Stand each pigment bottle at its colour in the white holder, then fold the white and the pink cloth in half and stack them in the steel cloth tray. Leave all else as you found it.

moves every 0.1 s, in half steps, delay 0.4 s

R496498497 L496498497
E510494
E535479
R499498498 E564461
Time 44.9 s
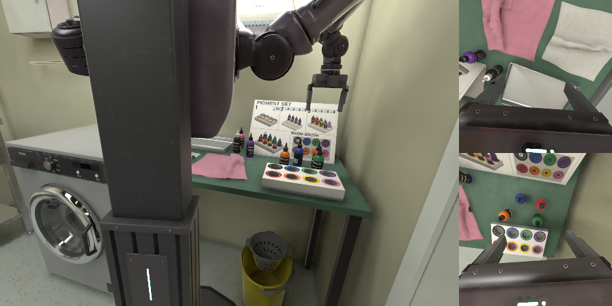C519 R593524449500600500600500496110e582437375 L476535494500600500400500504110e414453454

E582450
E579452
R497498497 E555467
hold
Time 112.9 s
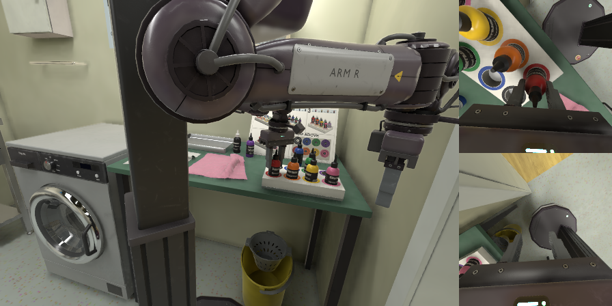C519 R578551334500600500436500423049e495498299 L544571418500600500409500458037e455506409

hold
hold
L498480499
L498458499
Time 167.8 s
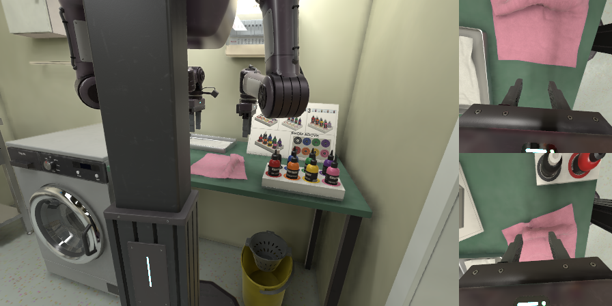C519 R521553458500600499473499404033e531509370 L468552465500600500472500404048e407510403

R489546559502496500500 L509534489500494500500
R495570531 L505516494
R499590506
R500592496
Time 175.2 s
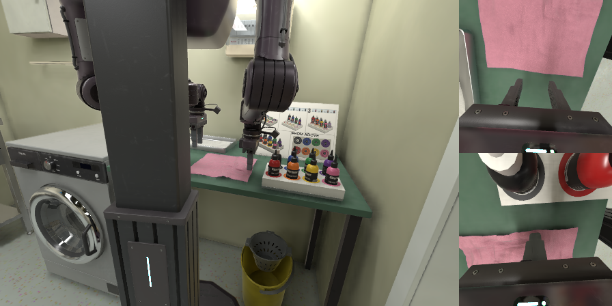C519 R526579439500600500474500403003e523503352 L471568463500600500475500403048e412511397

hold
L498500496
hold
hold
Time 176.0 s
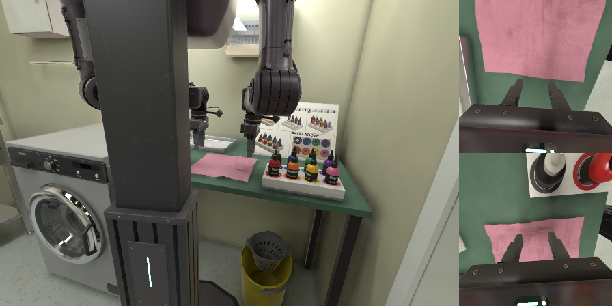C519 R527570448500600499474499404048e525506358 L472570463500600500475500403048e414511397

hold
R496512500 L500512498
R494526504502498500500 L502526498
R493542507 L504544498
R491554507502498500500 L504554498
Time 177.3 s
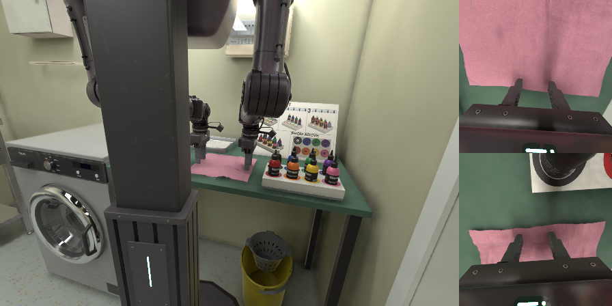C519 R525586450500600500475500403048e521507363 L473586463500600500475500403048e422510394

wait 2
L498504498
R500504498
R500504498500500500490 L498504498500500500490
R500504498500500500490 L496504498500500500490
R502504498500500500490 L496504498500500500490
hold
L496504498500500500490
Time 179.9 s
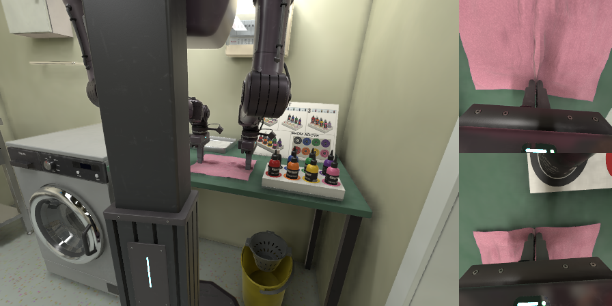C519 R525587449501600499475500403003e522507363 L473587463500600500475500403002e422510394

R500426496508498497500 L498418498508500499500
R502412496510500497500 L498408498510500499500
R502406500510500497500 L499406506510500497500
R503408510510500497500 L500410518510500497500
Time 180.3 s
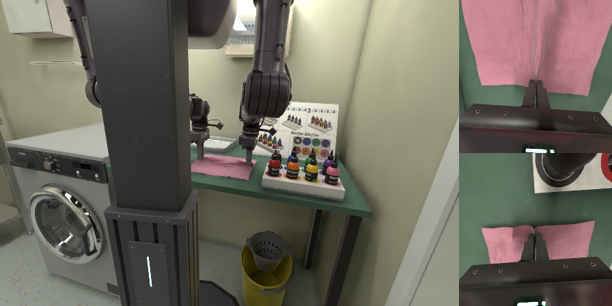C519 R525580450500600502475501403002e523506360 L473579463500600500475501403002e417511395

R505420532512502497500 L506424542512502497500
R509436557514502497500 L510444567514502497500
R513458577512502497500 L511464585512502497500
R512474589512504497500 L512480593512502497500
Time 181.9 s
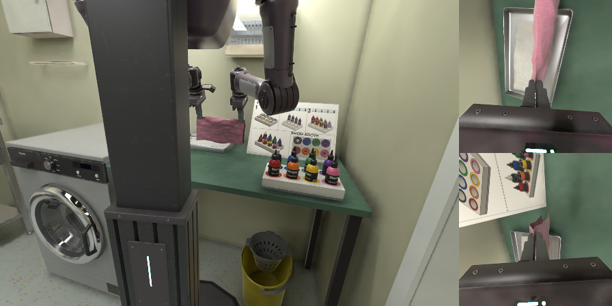C519 R516546504511593534472536411002e535508402 L463547521511594533472534411002e427506420

R468502569514502497500e473476555 L468504573512502495500
R479508558512502497500e474478544 L481508562512500497500
R492516551512500499500 L492514553512500497500
R500520546512500499500 L500518548512500497500
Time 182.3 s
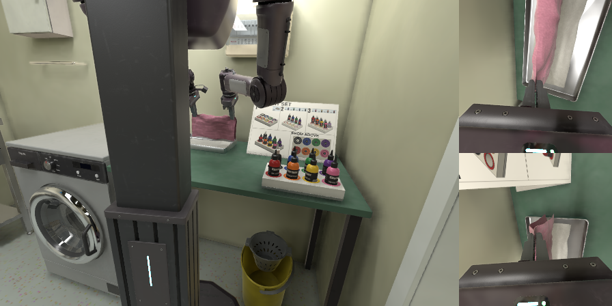C519 R505546522514590542472544415002e529504417 L454547540514590541471543415002e427501430

R507522540510500497500 L508522542512500497500
R509520533510500497500 L509522533510500497500
R506512518 L506512518
L502500504504500500500
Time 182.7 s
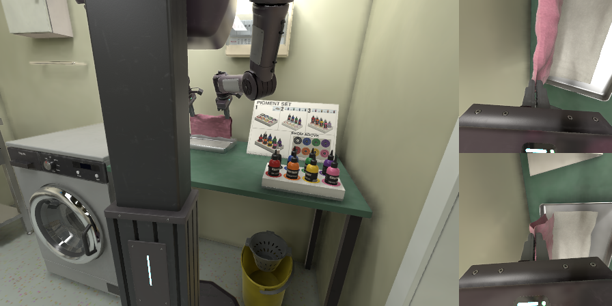C519 R502549536517585550472552420003e525500425 L450550554517586548472551419002e427496438

R502496496 L500496496
hold
hold
hold
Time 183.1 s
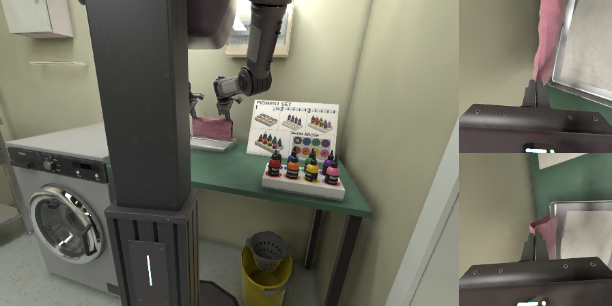C519 R503553542518582554473557422003e523498428 L452554561519583552472555422002e428493442

R502498500 L500498496
hold
hold
hold
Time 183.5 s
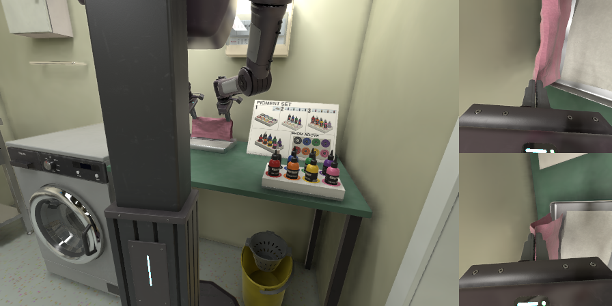C519 R503552542518582554473557422003e523498428 L452554561519583553472556422002e428493442

hold
hold
hold
hold
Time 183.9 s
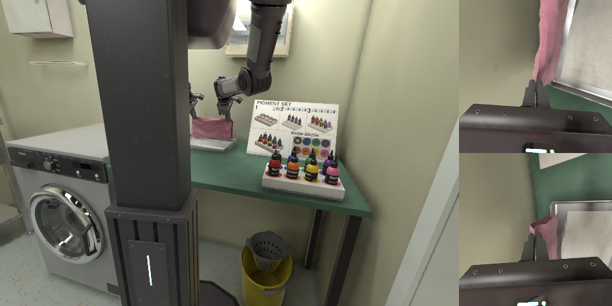C519 R503552542518582554473557422003e523498428 L452554560518583553472556422002e428493442

hold
hold
hold
hold
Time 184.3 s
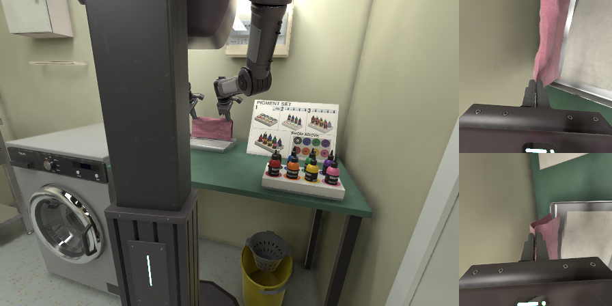C519 R503552542518582554473557422003e523498428 L452554560519583553472556422002e428493442

hold
hold
hold
hold
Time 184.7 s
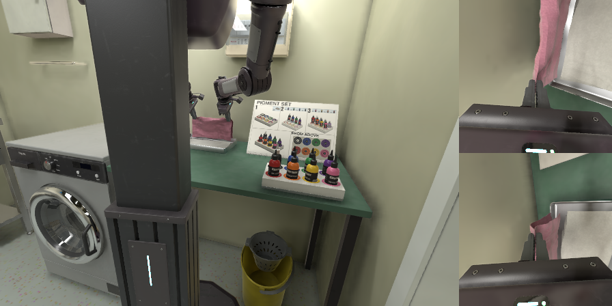C519 R503552542518582554473557422003e523498428 L452554560519583553472556422002e428493442

R497510484 L497508484
R491524471 L491522471
R488538457 L486534455
R486544449 L482540449
R483548447500500498500e504514474 L481544445
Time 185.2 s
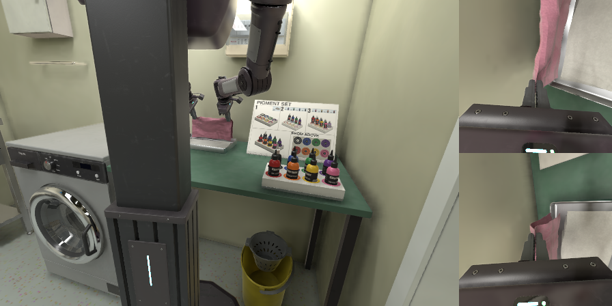C519 R503553541518582554473557422003e523499427 L451555560518583553472556422002e428494441

R484548449 L481544447
R486550449 L484546449
R483550447 L484546449
R483548447 L483546445
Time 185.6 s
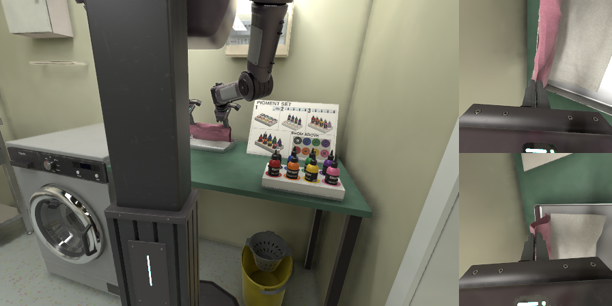C519 R499563531518582554473557422003e524503420 L448563549518583553472556422002e426501431

R484546449 L481544447
R486540455 L484538457
R489530467500500500522 L489528469500498500522
R494516482 L496514482
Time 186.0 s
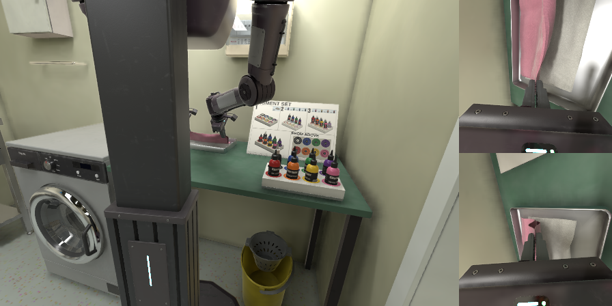C519 R496574521519582554473557422003e523506413 L444574538518583553472556422002e425505421

R499504494
hold
hold
hold
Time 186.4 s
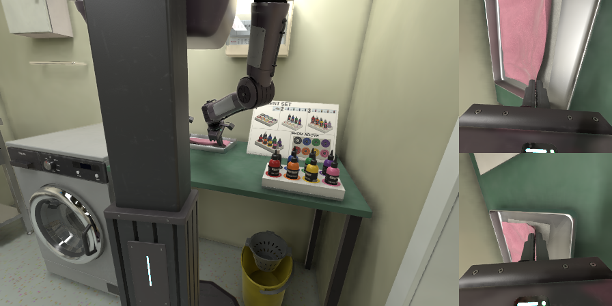C519 R493581514519582554473557422003e522507410 L442581531518583553473556422002e425507416

hold
hold
R497484488e512500499 L497484488e491504491
R494468478 L492468479
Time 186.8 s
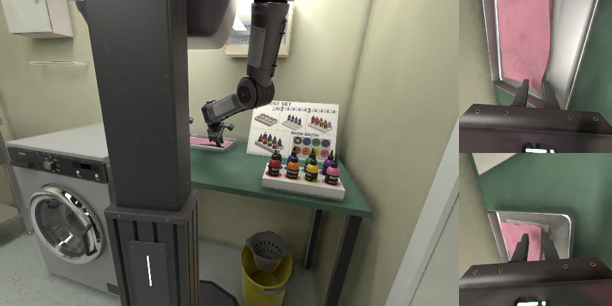C519 R494581514519582554473557422025e522507409 L442581531518583553473556422024e425507416

R495456468 L489456469
R497452462500500500535 L491452465500500500536
R499452462492500503500 L491454463494502501500
R505456459484500505500 L491456461486502503500
R508446451480500506500 L486448451481500508500
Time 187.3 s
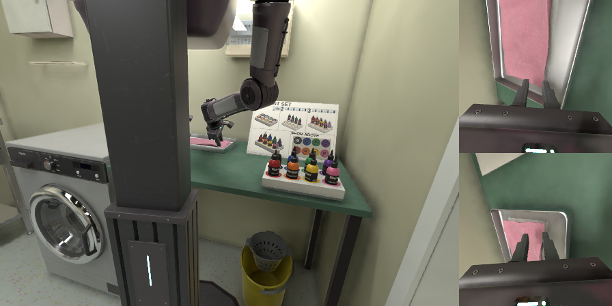C519 R493575510519582554473557422025e526508406 L440575528518583553473556422024e424509410

R513436437476500506500 L483438439477500508500
R512430431477500508500 L482432433477500508500
R511434435479502508500 L484434435477500508500
R508448449482502506500 L488448449480500506500
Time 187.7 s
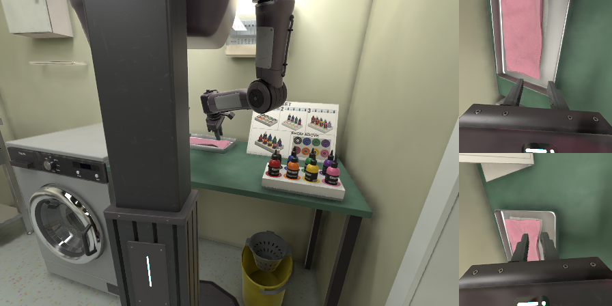C519 R493565500516588546472548417036e532509402 L438564519516588545471548417059e423510403

R505464465486500503500 L491466467486500505500
R505482484 L495484484
R502494496 L497496494
hold
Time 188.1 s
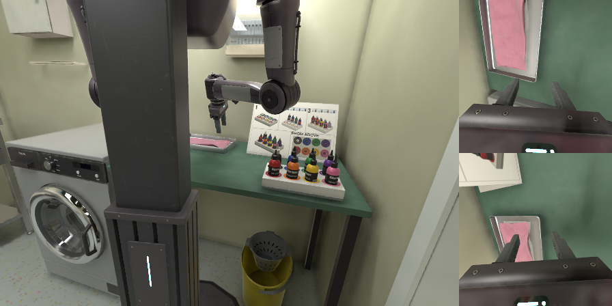C519 R495551487511594532469533411060e540508401 L434551506511594531469533411060e420510399

hold
hold
L500498498
hold
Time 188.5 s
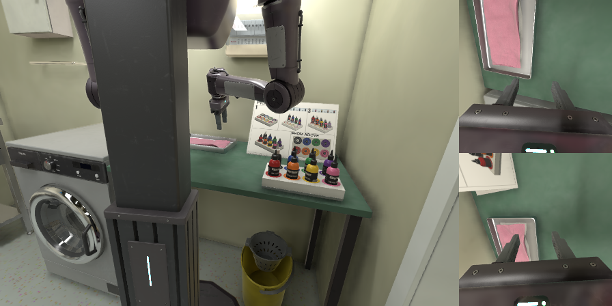C519 R496549485510595528469530410060e541508401 L434549504510596528468530410060e419511399

hold
hold
hold
hold
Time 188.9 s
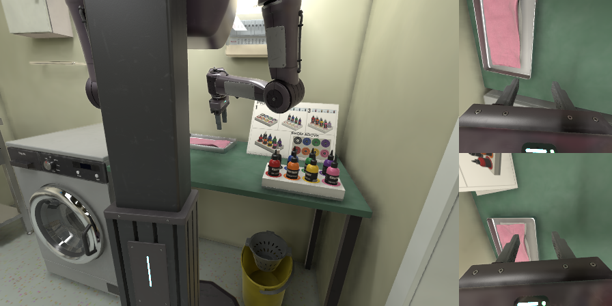C519 R496549485510595528469530410060e541508401 L433549504510596528468530410060e419511399

hold
hold
hold
hold
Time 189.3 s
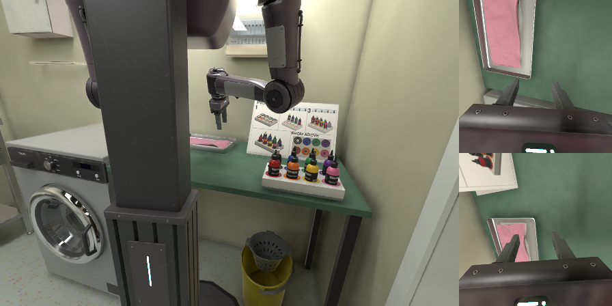C519 R496549485510595528469530410060e541508401 L433549504510596528468530410060e419511399

done
